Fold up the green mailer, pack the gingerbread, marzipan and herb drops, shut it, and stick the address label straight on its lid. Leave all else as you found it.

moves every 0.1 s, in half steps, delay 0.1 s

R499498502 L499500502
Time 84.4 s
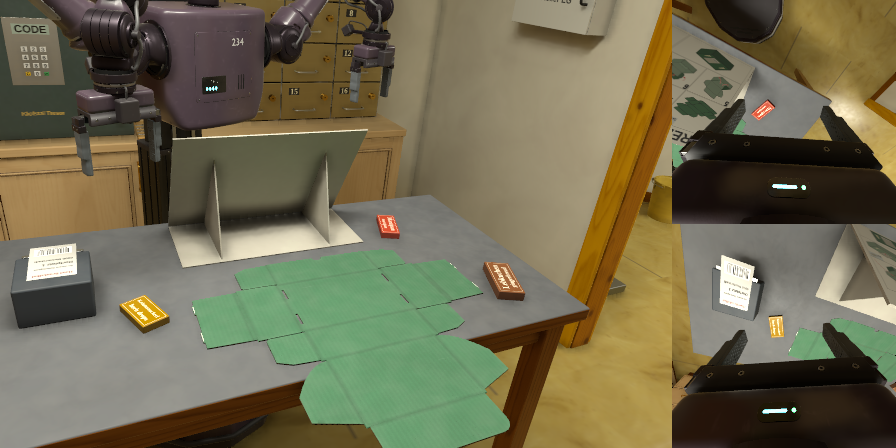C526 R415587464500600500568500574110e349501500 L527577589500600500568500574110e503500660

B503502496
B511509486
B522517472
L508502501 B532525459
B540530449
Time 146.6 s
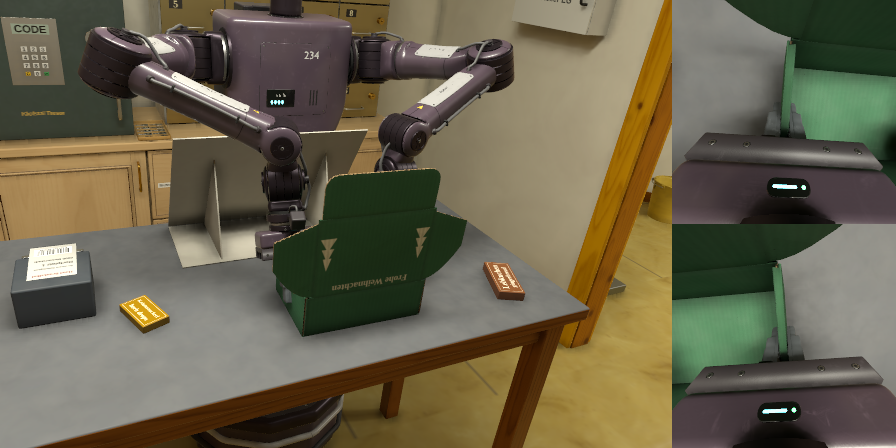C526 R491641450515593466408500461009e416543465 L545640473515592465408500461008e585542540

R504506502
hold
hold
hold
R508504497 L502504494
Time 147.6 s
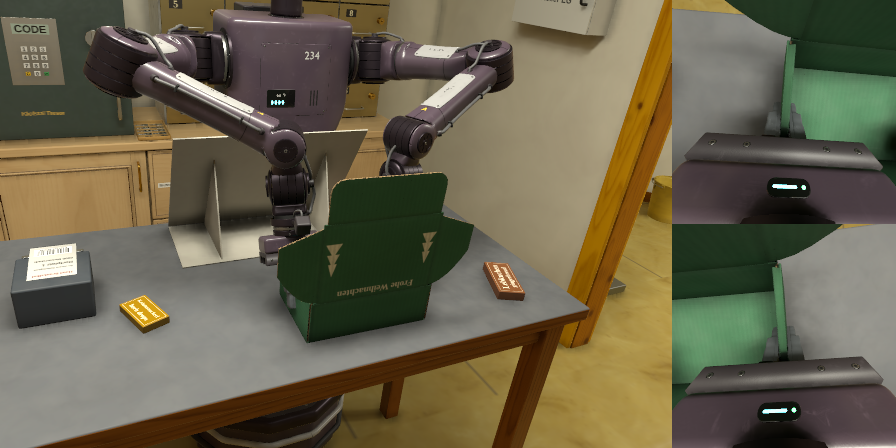C526 R494641445514593465408500461008e418542465 L547640468515593465408500461008e584542539

R521500459 L516500457
R520502463 L513500462
R515502474 L510500472
R509500484 L503500482
R505500493 L499500491
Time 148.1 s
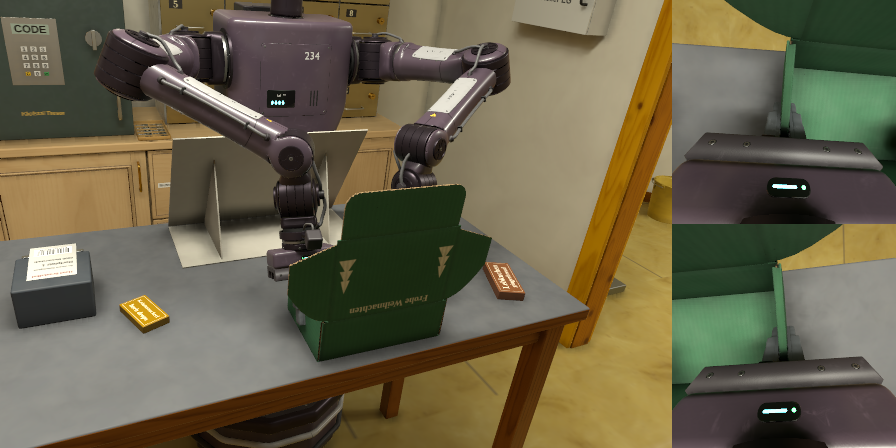C526 R499641434514593465408500460009e422543464 L552640457515592465408500461008e582543535

hold
hold
R503510503 L496510500
R504520506501500498500 L494522500
R504526506 L492528499
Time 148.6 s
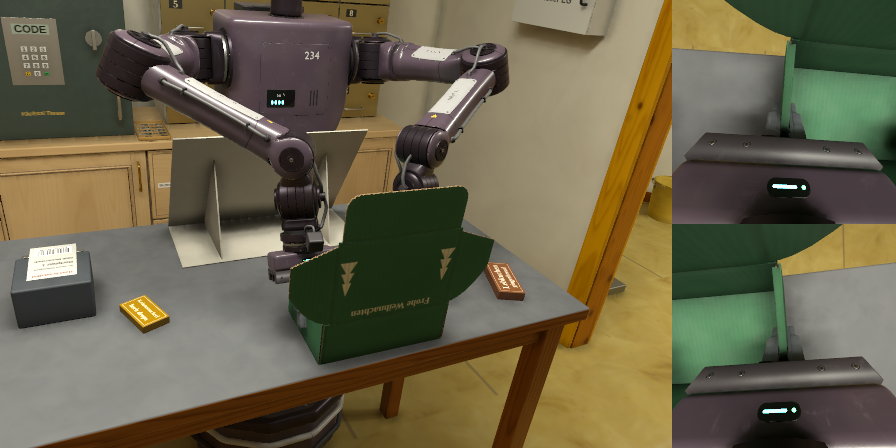C526 R499641433515593465408500461009e423543464 L552640456515592465408500461008e581544535

R505534504 L492536499
R505538504 L492540499
R504540506 L492542499
hold
R504540506 L492542499
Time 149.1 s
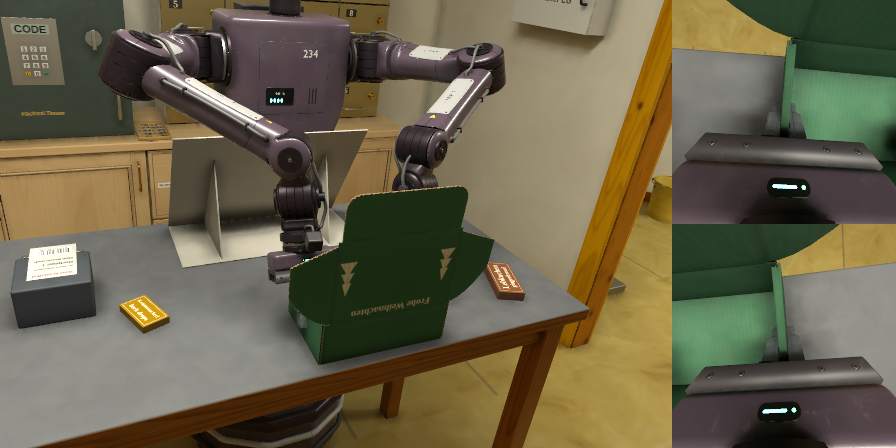C526 R499641433515592464408500461009e424544464 L552640456516592464408500460009e580545534

hold
hold
R504540506504498502504 L492540499504502502504
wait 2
L492542499
R504540506
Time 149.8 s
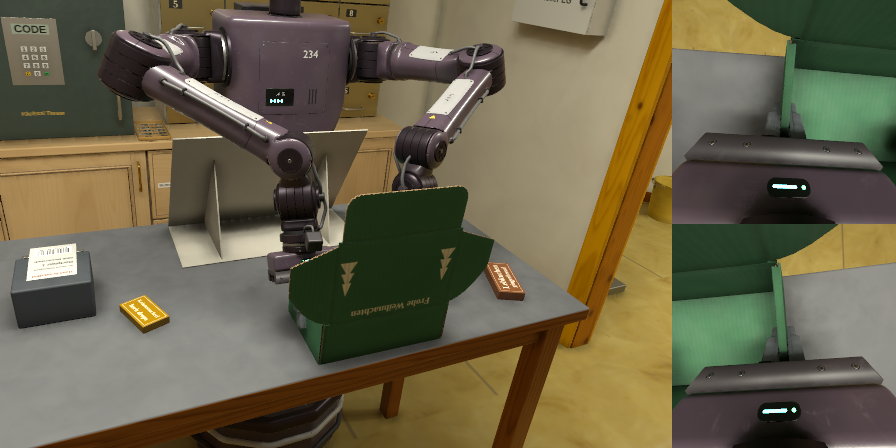C526 R499641433515592464408500461009e424544464 L553641456516592464408500461009e581545534

hold
hold
R504528506504500500500
hold
hold
hold
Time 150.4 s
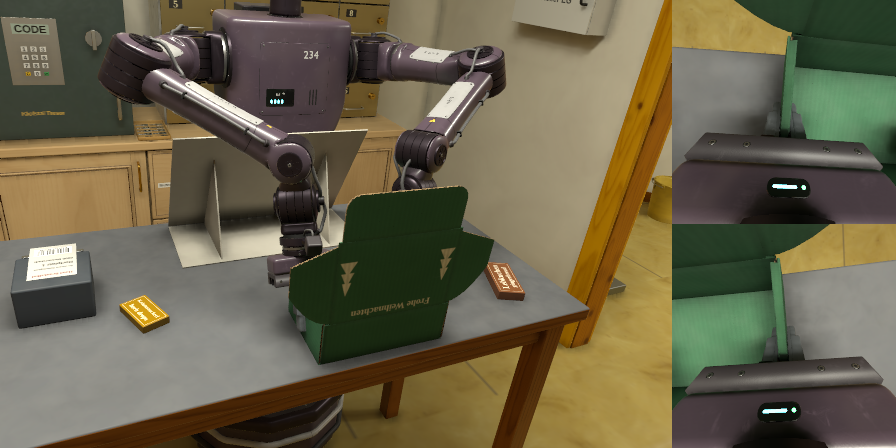C526 R499643433515592464408500461009e424545464 L553642456516592464408500461009e581546534

hold
R505534504 L491534501e492508492
R505540504 L491540501
R505544504 L492544499
R505548504 L492548499
R505548504 L492548499
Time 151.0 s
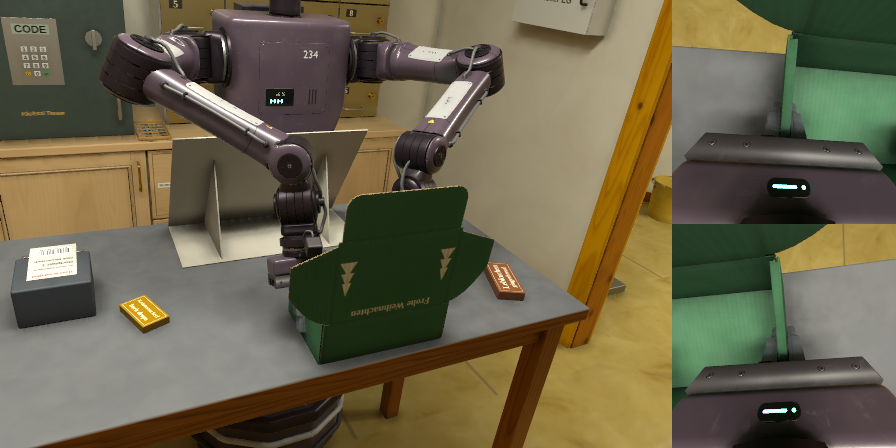C526 R499643433515593465408500461009e424546464 L552643456515592465408500461009e580545533

R505548504 L492548499499502502500
R506546502498498499504
L493546497497502501504
R506544502499498497500
hold
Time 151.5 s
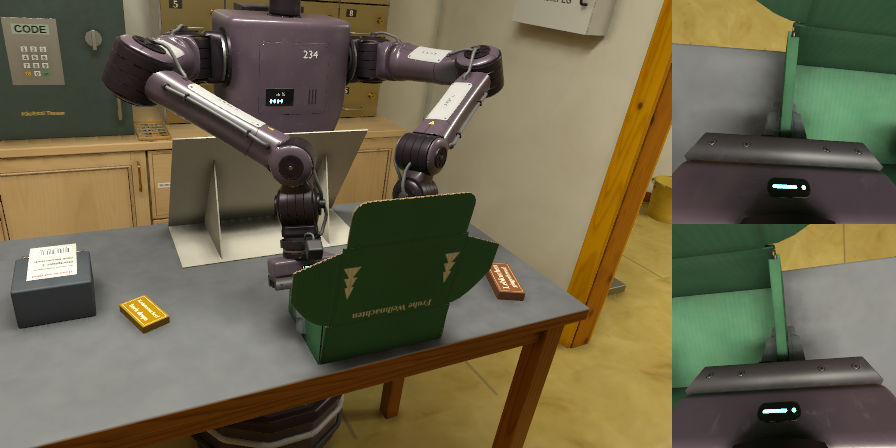C526 R499644433514593466408500461009e425546464 L552644456515593466408500460009e579546533

L493544497
hold
hold
hold
hold
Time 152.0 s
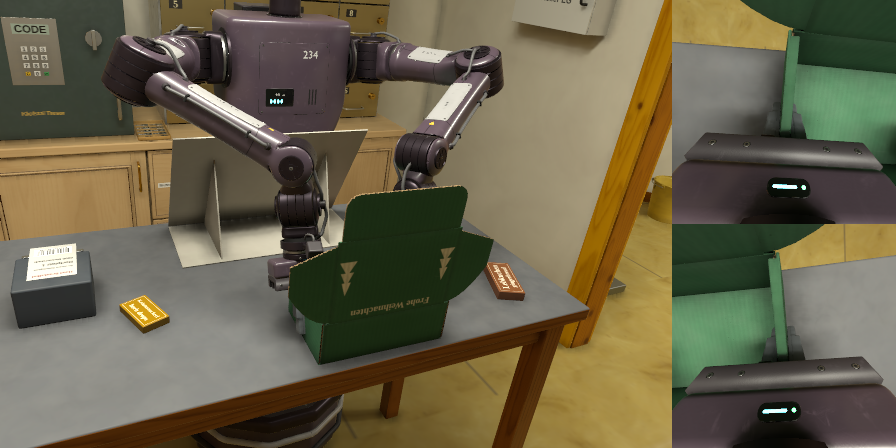C526 R499644434514593467408500461010e425546464 L552644456515593467408500460009e579546532

R506542502497498497510 L493542497494502500510
R506542502497498497506 L493542497494502500506
hold
hold
hold
hold
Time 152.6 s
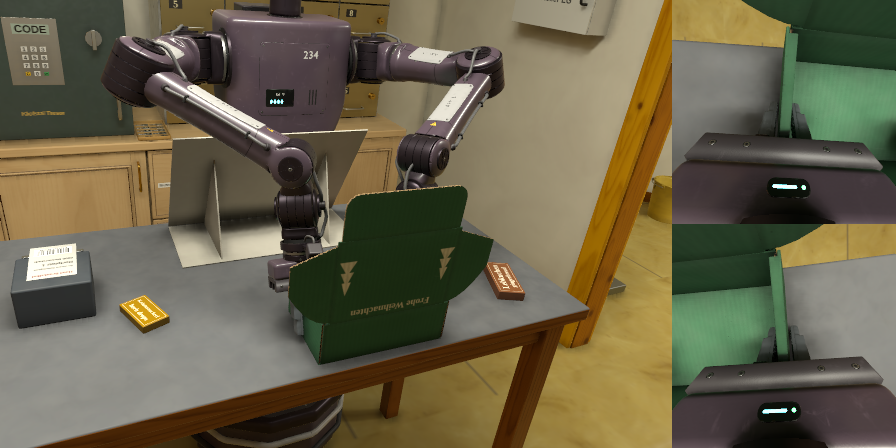C526 R499645434514594470408501460015e425546464 L552645456511594469408499462015e580546533

hold
R502538496 L500538496490498492500
R502540494 L500540496
hold
L500540494
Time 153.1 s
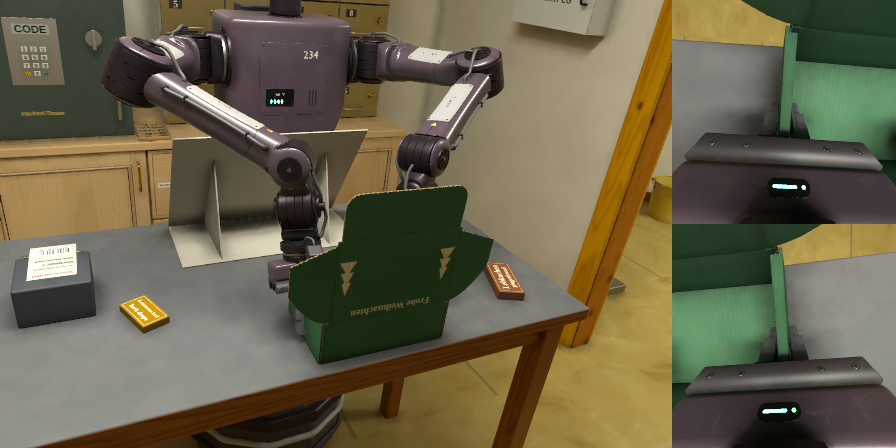C526 R499645434515595471408502460016e425547464 L551645456511595469408499462015e579546533

hold
hold
R502522494487502499525 L500522494488498493525
R502504494 L500504494
R502486494486502496500 L500486494
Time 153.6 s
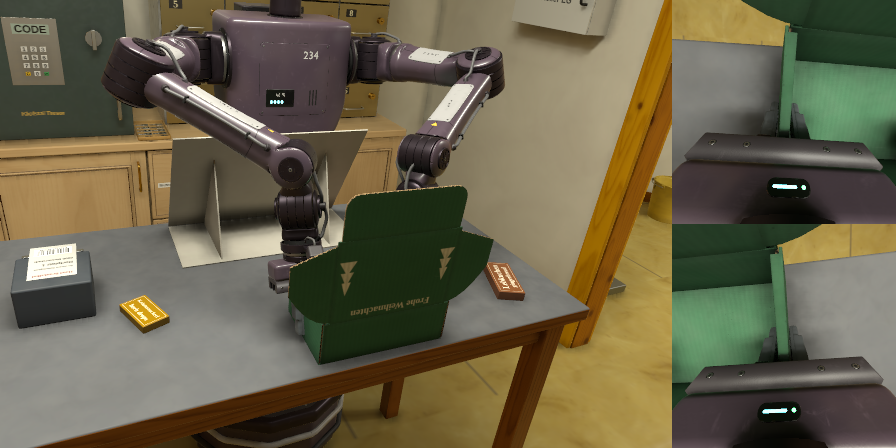C526 R499645435514595472409501460015e425546464 L551645456511595470408499462015e580546533

R502472494 L500474496
R500476500 L502478501
Re502490501
R498496506 L498496504
hold
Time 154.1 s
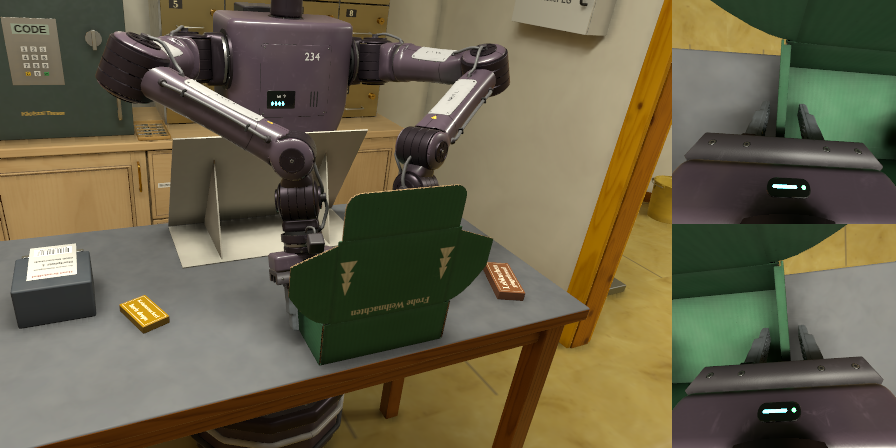C526 R500641434515593466408500460041e423544464 L552641455514593465408499461040e581544534

L499502502
hold
hold
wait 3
R497502501 L500502504
R497502503
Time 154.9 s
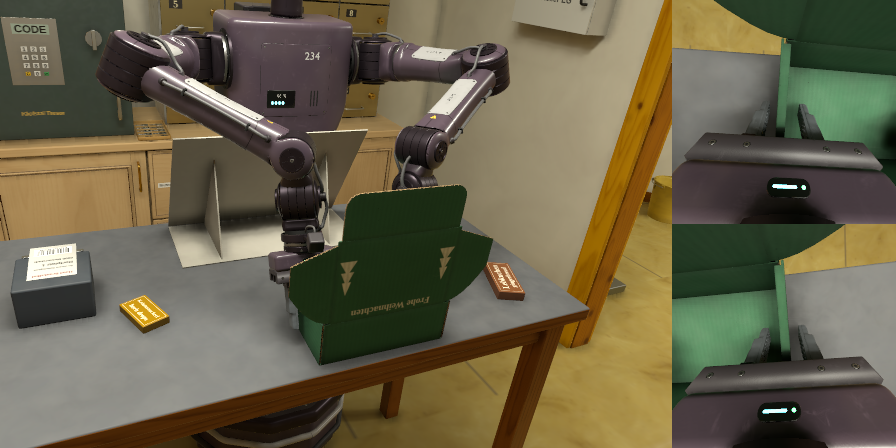C526 R500641434515593466408500461041e423543464 L552641456514593465408499461040e581544534

hold
L501500503
hold
hold
R499492502e506494500 L499492502e494494493
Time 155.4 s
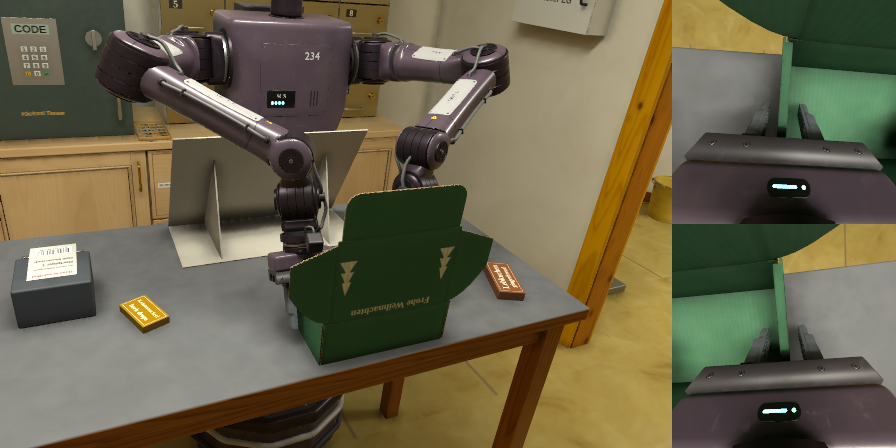C526 R499641434515593466408500461041e423543464 L552641456514593465408499461040e581544535

R499480502e506482500 L499480502e494480493
R499466502e504472500 L499466502e496472494
R499456502e503464499 L498456504e497466497
R499456502e504464500 L498456504e497464497
R501458503e504466500 L499460502e497466497
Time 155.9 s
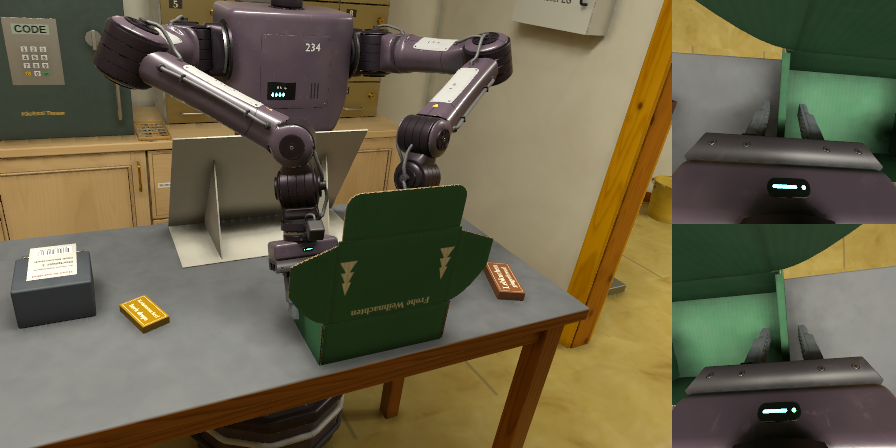C526 R499634434515593466408500460041e422537465 L552634456514593465408500461040e581537535

R499464502e504468500 L499466502e496470494
R499464502e504468500 L499464502e496468494
R499466502e504468500 L499464502e496468494
R499462502e504466500 L499462502e497466497
R499464502e504468500 L501464503e497468497
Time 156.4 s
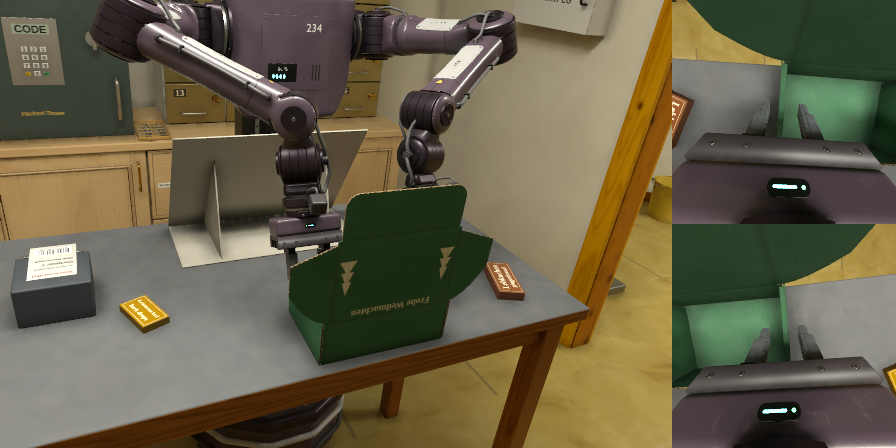C526 R499624434515593466408500461041e422527465 L552624456514593465408500461040e581527535

R499466502e504470500 L501466503e498470495
R498462504e504464500 L499460502e496466494
R499460502e504464500 L499460502e496466494
R499462502e506466500 L498464504e496468494
R499468502e507470499 L498468504e496472494
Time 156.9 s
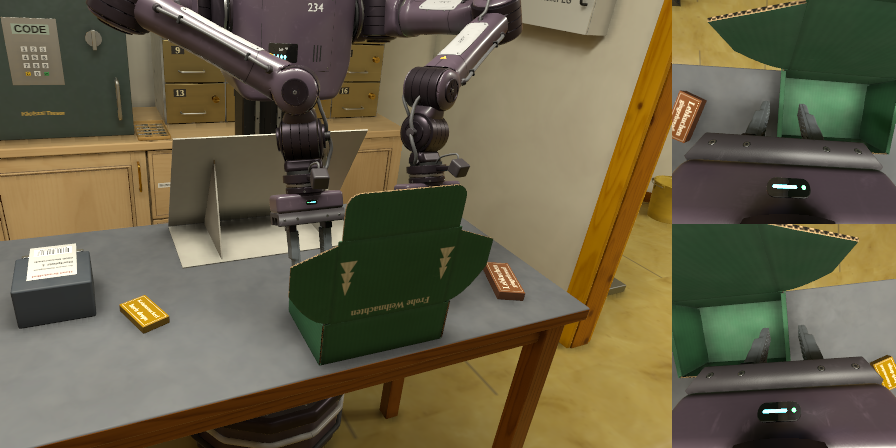C526 R499614434515593466408500460041e422516465 L552613456514593465408500461040e581516535

R499470502e507470499 L499470502e496470494
R499478502e507476499 L501478503e495476491
L498490504
R498498504
L499498502
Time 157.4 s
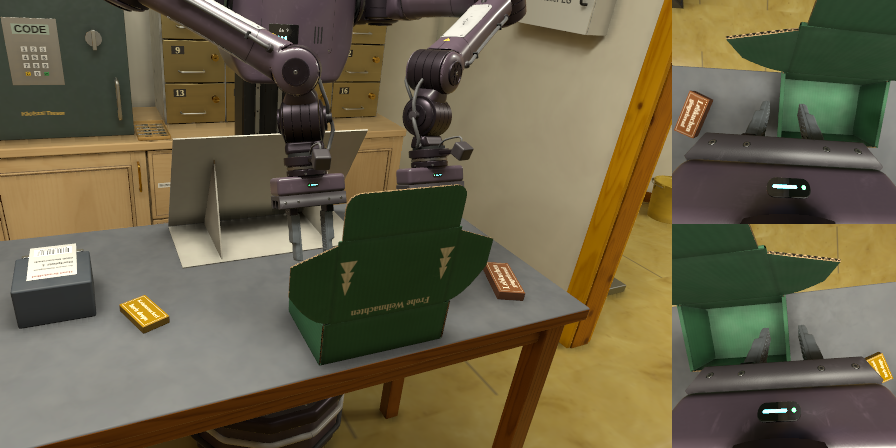C526 R499607433515593466408500461041e423509464 L552607456514593465408500461040e581509535

hold
hold
R473498502513528495510 L539508531504508500540
R447500502524556490500 L577518560508518501540
R440500503529566488500 L594522571510520502540
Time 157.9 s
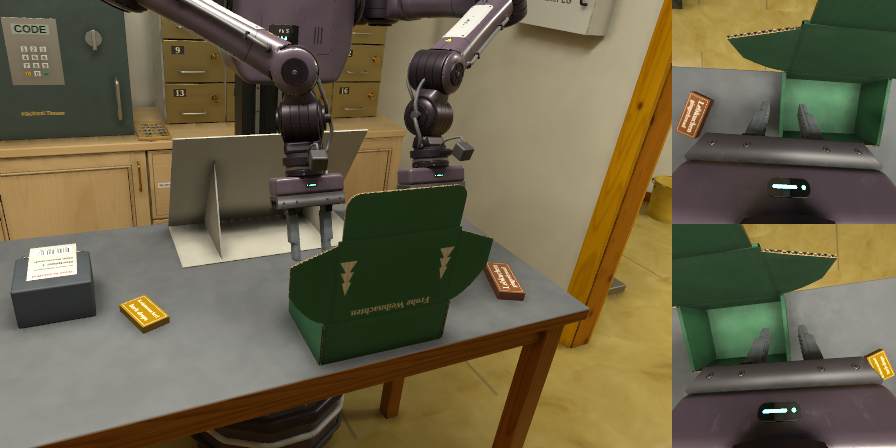C526 R497607433514594468405503468041e421510464 L555608458514593466407500463040e583509537

R442498504529566488500 L594522571510520502540
R440500503529564488500 L590522570510520502530
R441502502529564488500e465512505 L588520569508520501500e536516575
R441502502531566489500 L588520569508520501500e531526576
R441498502531566489500 L591522572510520502500e524526568
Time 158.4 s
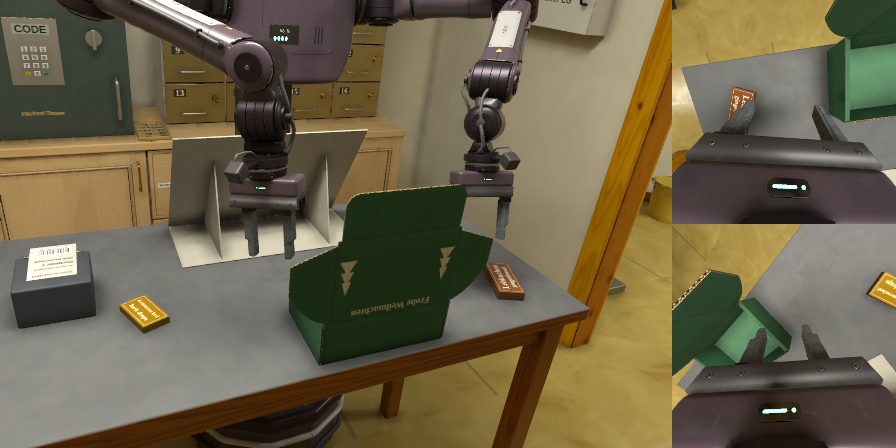C526 R481608434511599488407514533051e408514466 L580614477506596472402501482084e596511559

R443498502529564488500 L590522570510520502500e514514549
R444498500528564490500 L584520565508520501500
R444500500528564490500 L550512540506512500500
R448500500526560489500 L515502515
R468500500516536492500
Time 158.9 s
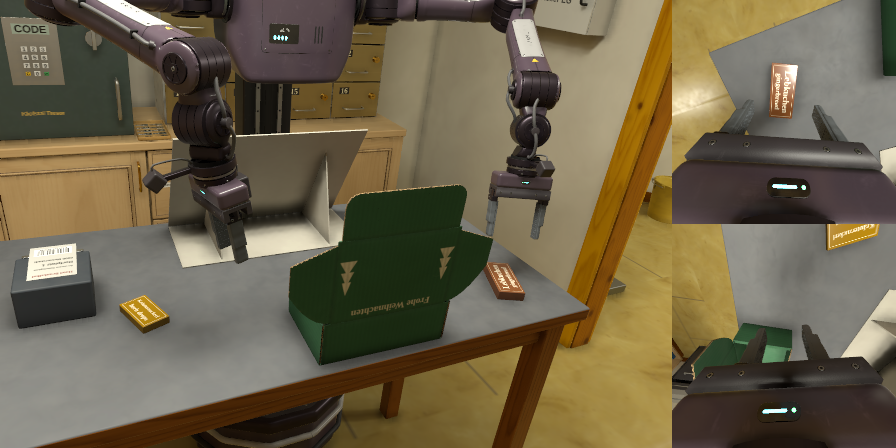C526 R466608434519598506446505584051e394518470 L602620494500598479400500499084e601514574

R487498501506512496500
hold
hold
R503498503
hold
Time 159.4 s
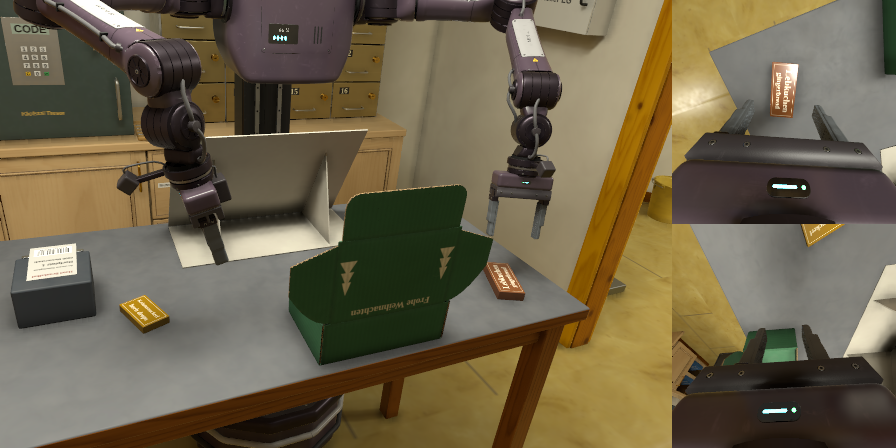C526 R462608433524596510461500592051e390519472 L602620494500598480400500499084e601514573

hold
R499498502 L497496501
hold
hold
hold
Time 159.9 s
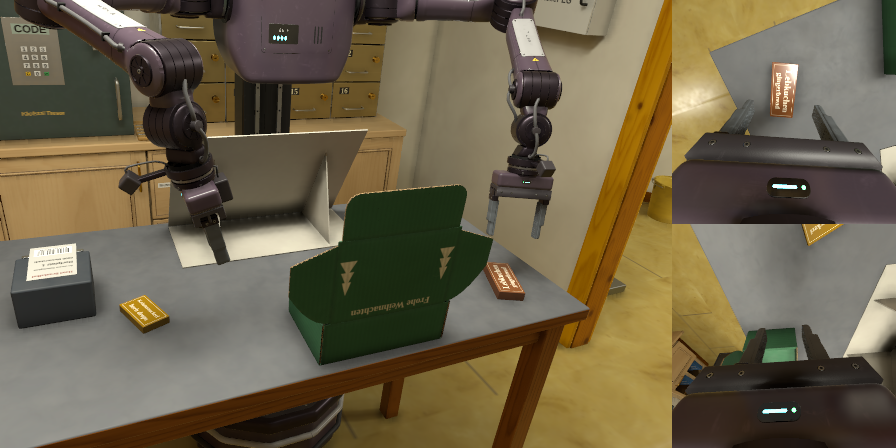C526 R462608433524597510461500592051e390519472 L602620494500598480400500499084e601514573

L498542504
L498586506
L500604506e491556464
L499598502498498499500e489558469
L498572504
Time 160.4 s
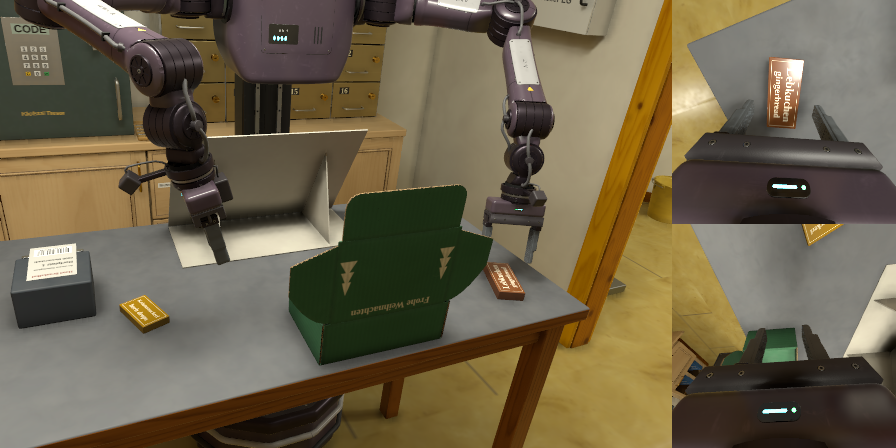C526 R462608433524597510461500592051e390519472 L602638494500598480400500499084e600521569

L498540504
L498516504
hold
hold
L499498502500500500463
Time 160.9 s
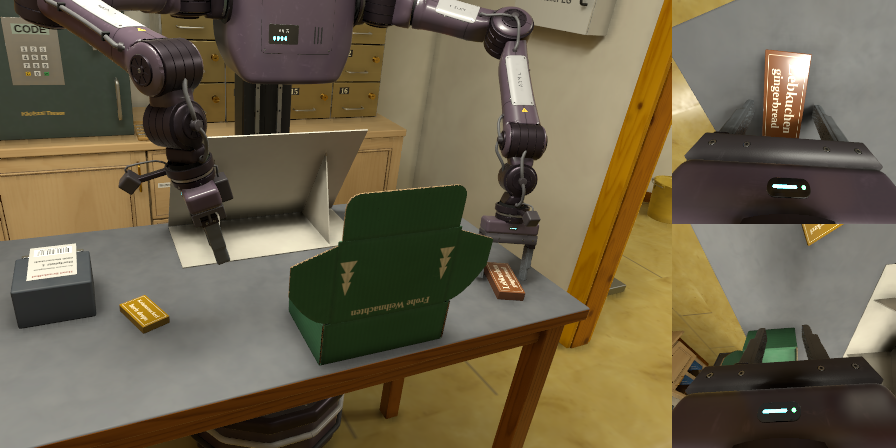C526 R462608433524597510461500592051e390519472 L602646494501598480400500498084e598528566

hold
hold
R498498504
hold
hold
hold
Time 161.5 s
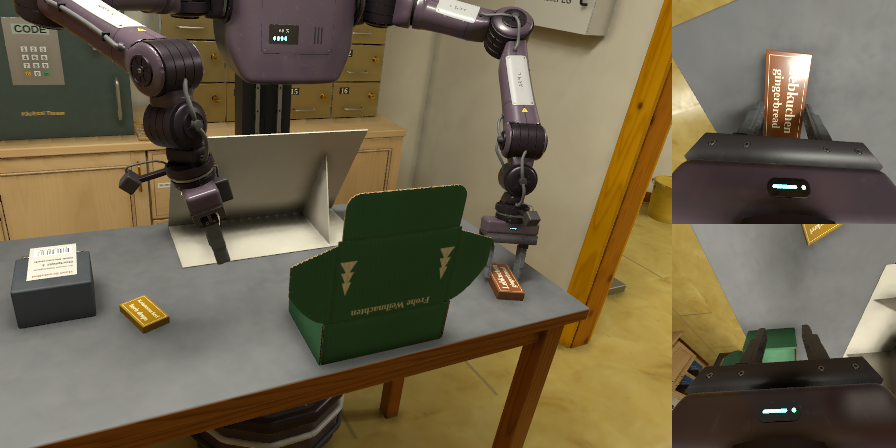C526 R462608433524597510460500592051e390519472 L602646494501598480400500498054e598528566

hold
L499496502
L499478502500500500490
L499458502
L500436500
L497420501
L497412501
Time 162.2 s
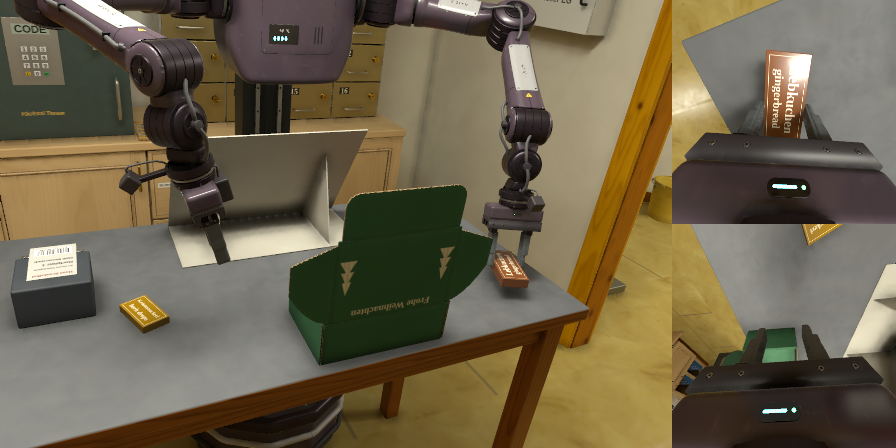C526 R462608433524597510460500592051e390519472 L602636494501598480400500498054e600524569

L499418502
L499450502
L497482501
hold
hold
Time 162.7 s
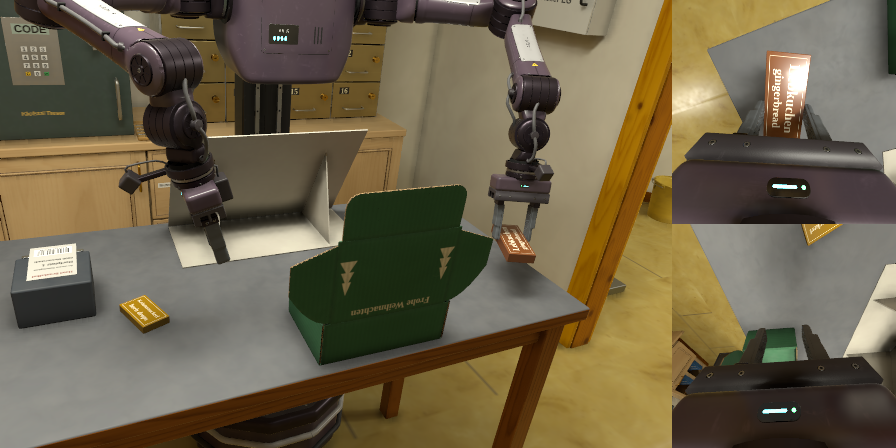C526 R462608433524597510460500592051e390519472 L602622494501598480400500498054e601518575

L467478486500496500500
L432462470500492500500e494484467
L409468458500488500500e488488445
L399486452500486500500e482498430
L394496452500486500500
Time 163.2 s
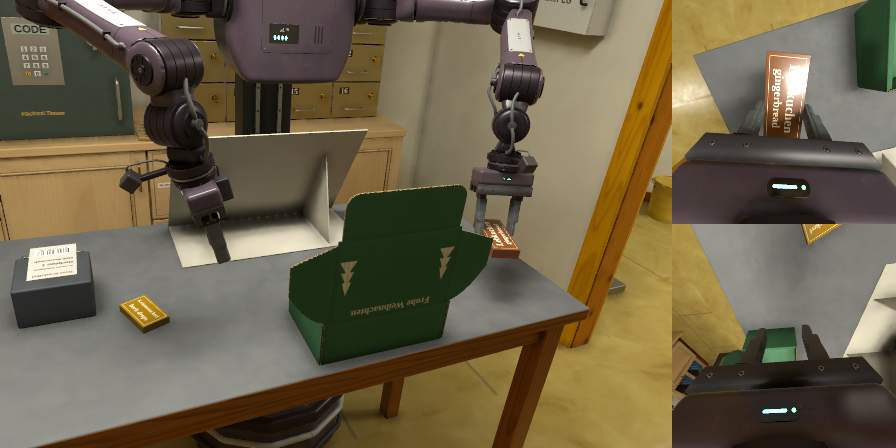C526 R462607434524597510461500592051e390519472 L587617487502598480400500491054e600516569

L395496450498486499500
L396494453500486500500
L396494453500486500500
L396494453498486499500
L396496453498486499500e439510416
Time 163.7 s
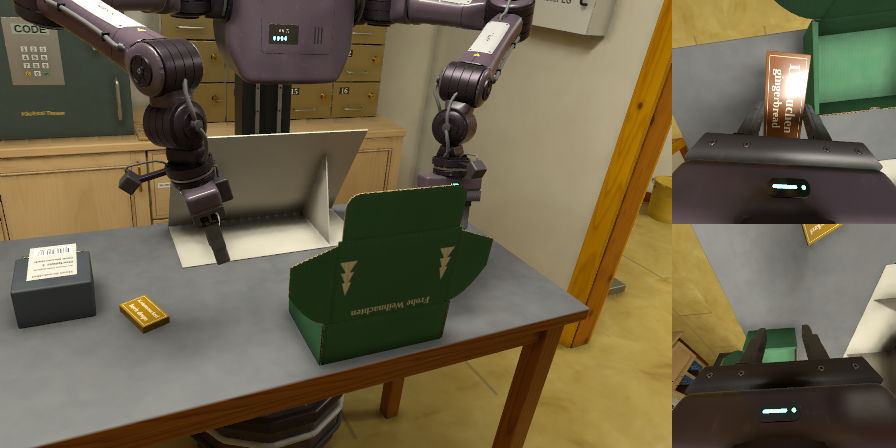C526 R462608433524597510460500592051e390519472 L558616472505598480403500478054e591518547

L398496453499486502500e432506420
L398496453499486502500
L399498452500486500500
L406508450498486499500
L439538449498490499500
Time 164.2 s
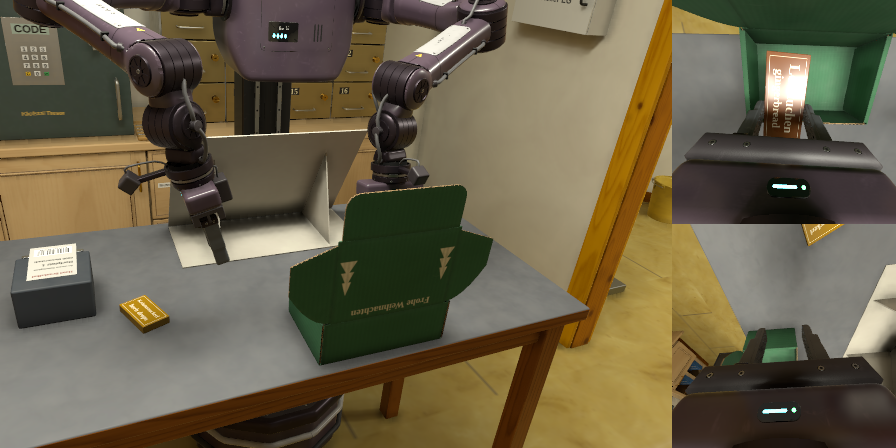C526 R462608433524596510460500592051e390519472 L530616458507598481407500464054e572521526

L474572453500494500500
L495596470
L505604487
L507580499
L507550505
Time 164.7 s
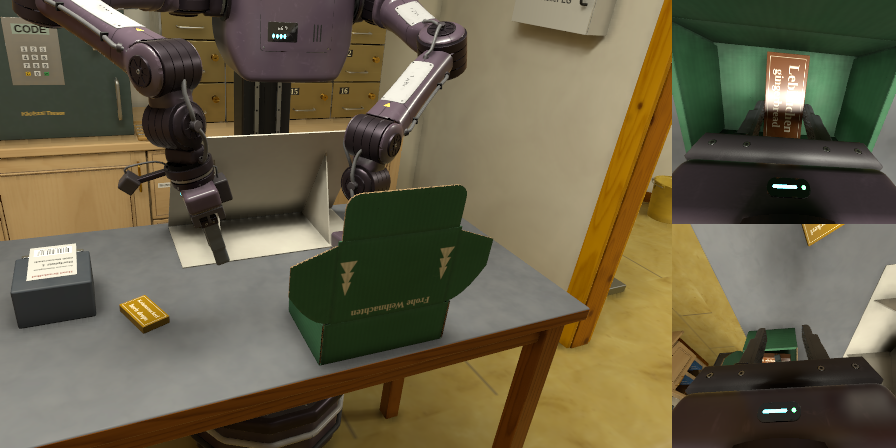C526 R462608433524596510460500592051e390519472 L524639449508598482408501460054e554534518

L505528504
L503520503498500499510
L502514505502500501508
hold
L505506504
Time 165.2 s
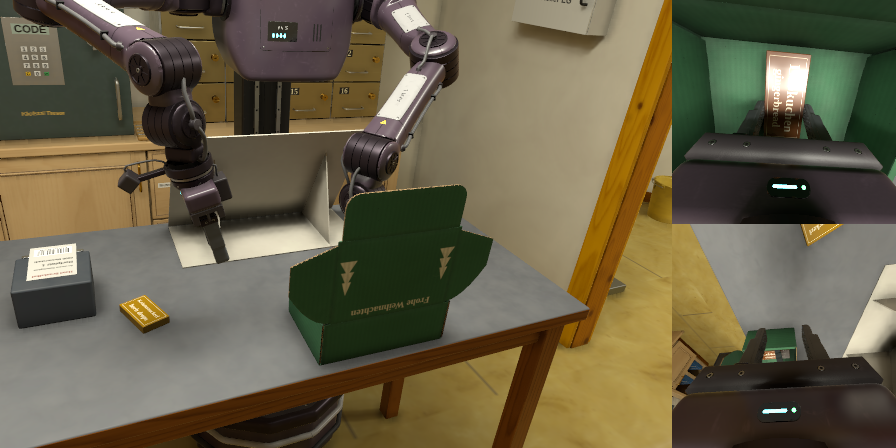C526 R462608434524596510460501592051e390519472 L524644449509598480408500460054e551539518

hold
hold
hold
hold
hold
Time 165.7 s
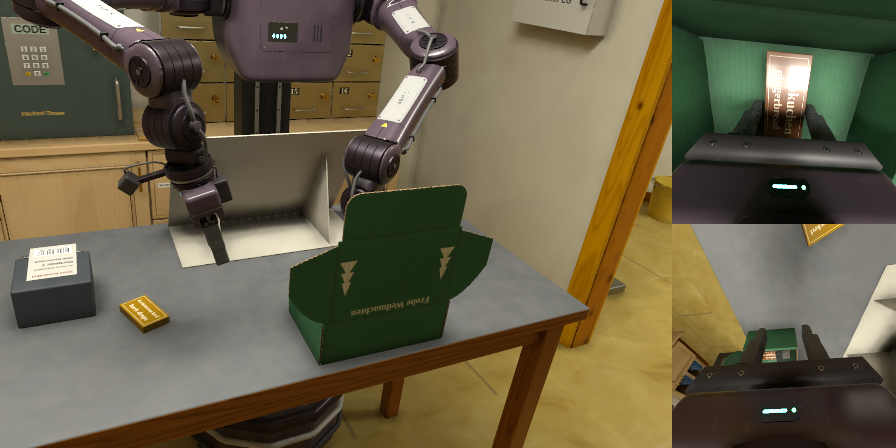C526 R462608433524596510460500592051e390519472 L525645449508598482408500460062e551539518

hold
L505498504
hold
hold
hold
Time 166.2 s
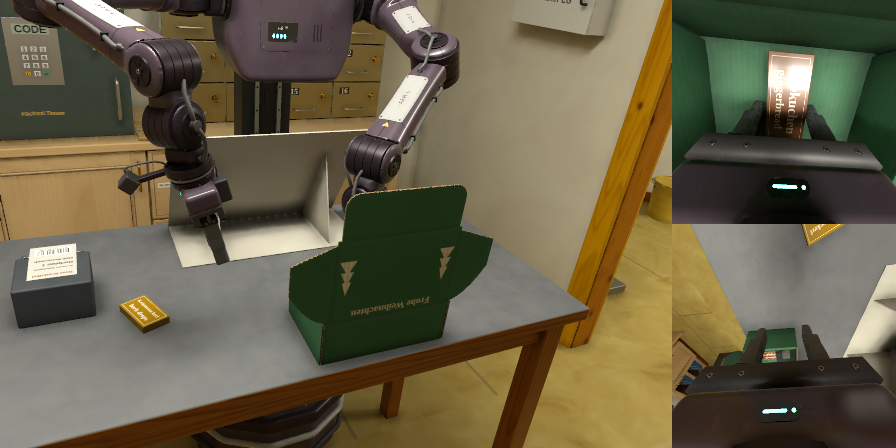C526 R462608433524596510460500592051e390519472 L525645449508598482408500460062e551539518

L500446504
L502396505500498500512
L506380516498488499500
L510398534500476500500
L518436557500456500500
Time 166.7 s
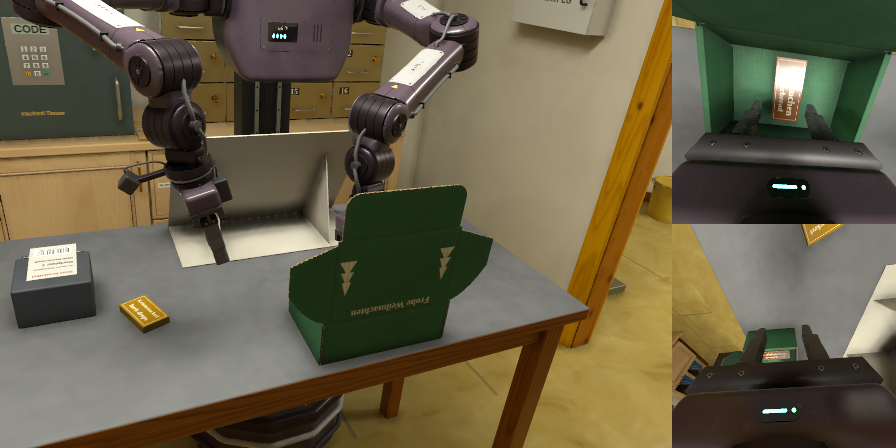C526 R462608433524596510460500592051e390519472 L526623452510598482412500452074e561527520

L524476579502438501500e534498518
L528496589502430501500e530490517
L528498589500428500500e525474513
L525498591501428498500e518460508
L525498591503430499500e513458505
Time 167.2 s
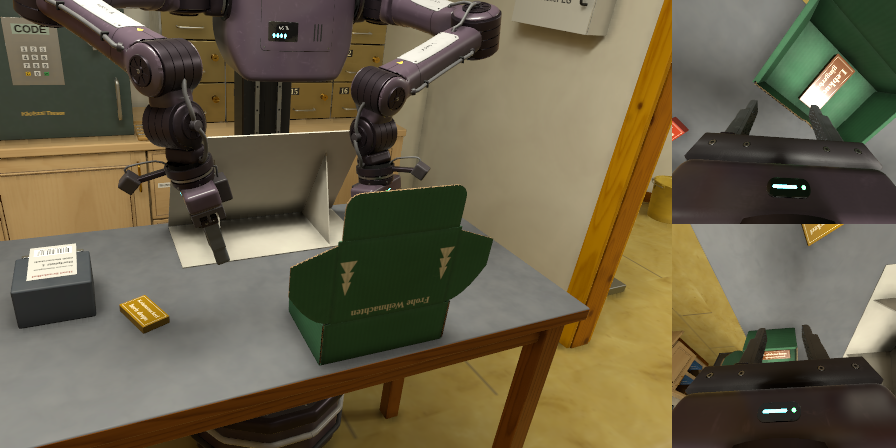C526 R462608433524596510460500592051e390518472 L532620472518598489452499412074e569524524

L525498591502430501500e516460509
Re508498497 L526500593502428501500e518464514
Re508496497 L525498592500428500500e523478518
L525498591501430498500e527484524
L523500590503430499500e530494527
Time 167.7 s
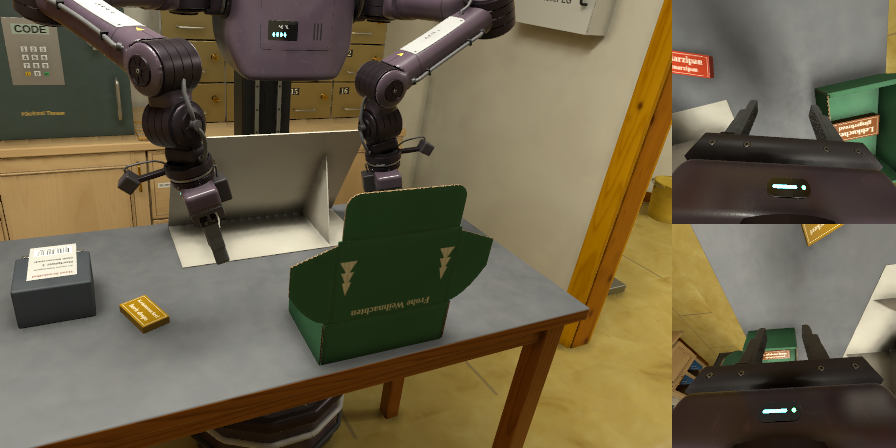C526 R462608433524596510460500592051e390518472 L538619496521598503517499401074e575514528

L522498589502430501500e539502538
L522498589500430500500e544504546
L523500590500430500500e542494550
L522500589502430501500e544496557
L519498586502430501500e546504567
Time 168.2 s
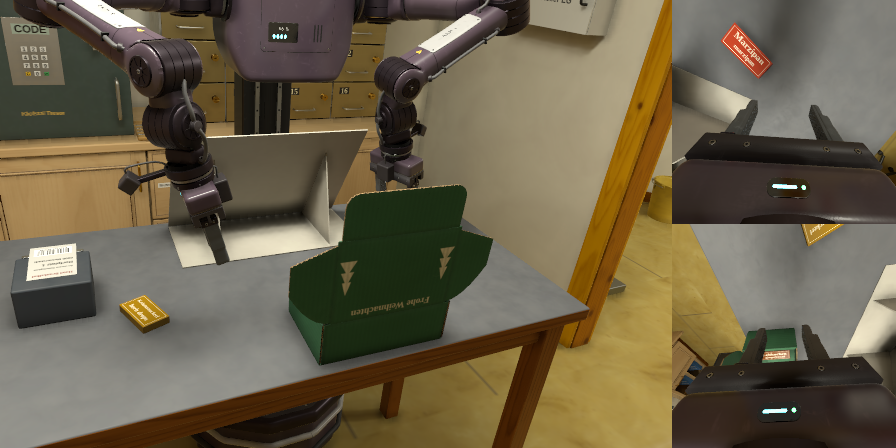C526 R462608433524596510460500592051e390519472 L544619520514598515575500434074e586513540

L520500588500430500500e544510577
L521500586500430500500e542508587
L518500587500430500500e541520604
L516498580500434500500
L512498550500460500500
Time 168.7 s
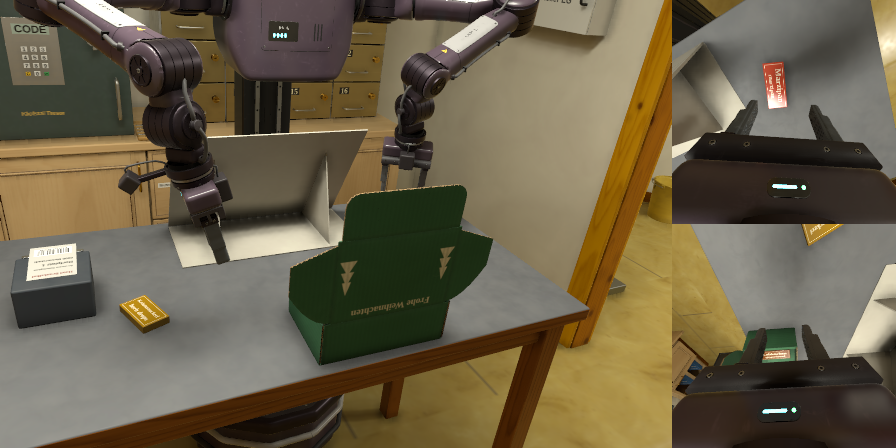C526 R462608433524596510460500592051e390518472 L549619544501598521600500495074e598515564

hold
hold
hold
hold
L498500504500500500500
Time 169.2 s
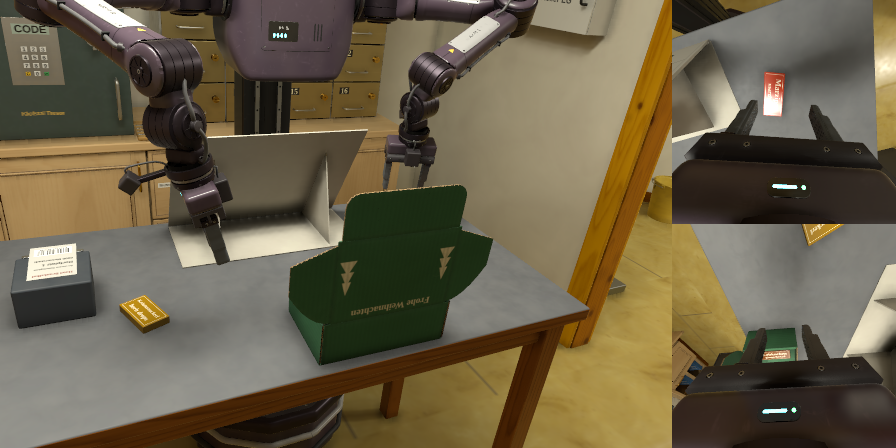C526 R462608433524596510460500592051e390518472 L550619547499598521600500506074e601517574

L493522501
L481564494
L477594488
L479602489e480570455
L484586496
